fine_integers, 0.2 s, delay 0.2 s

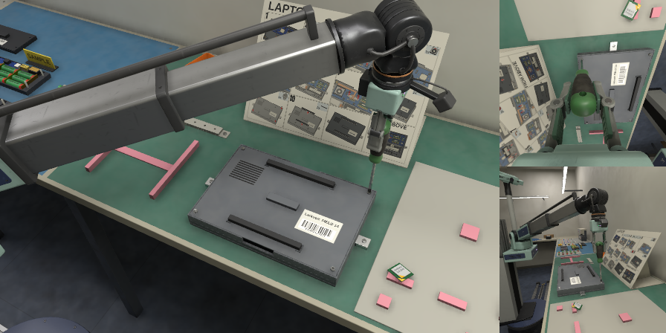R 590 -737 201, 0 0 -100, -100 5 0, 31. Base. Camera -59 -847 820, 58 35 -74, 46 -88 -6
59022,-73651,20120,-21625,22770,-17,3088,0,0,0

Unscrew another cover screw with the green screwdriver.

59057,-73617,20621,-20202,24042,-13,2169,3,-21,-1
